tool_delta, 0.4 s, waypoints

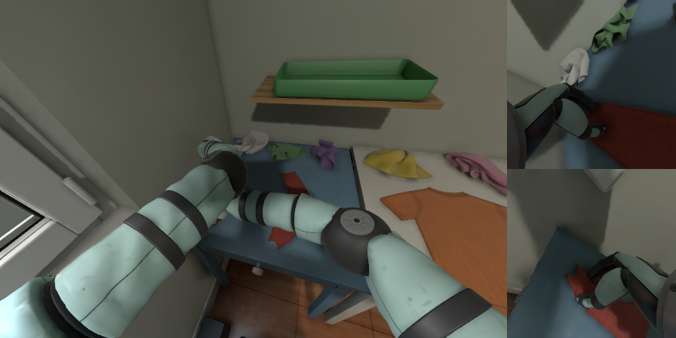R -189 507 307, 0 100 0, -75 0 67, 34, tips 13 16 104, 17 62 105, 3 63 104. L -123 507 553, 0 100 0, -35 0 -94, 29, tips 13 -19 104, 17 -60 105, 3 -61 105. Base. Head 17 29. Camera 1259, -5 68 73, 100 8 0

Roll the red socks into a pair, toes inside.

R499500504500500500466t502526494i500482497m500489498 L499500505500500500471t502476494i500517497m500510498 B500500500
